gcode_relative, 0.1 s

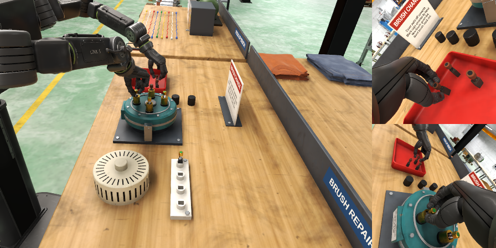R 450 102 1009, -1 8 -100, 40 91 7, 10, tips 13 28 104, 20 49 105, 6 51 104, -8 34 51, -18 33 47. L 437 412 925, 5 -1 -100, -98 17 -5, 19, tips 12 -23 105, 19 -54 105, 6 -55 105, -9 -34 54, -18 -33 49. Base. Camera 731 -655 1435, -12 82 -56, 98 19 7

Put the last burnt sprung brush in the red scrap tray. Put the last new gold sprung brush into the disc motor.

T1 G91 G1 X0.0 Y0.0 Z0.0 A0.0 B0.0 C0.0 S19.0
T2 G91 G1 X0.0 Y0.0 Z0.0 A0.0 B0.0 C0.0 S20.3
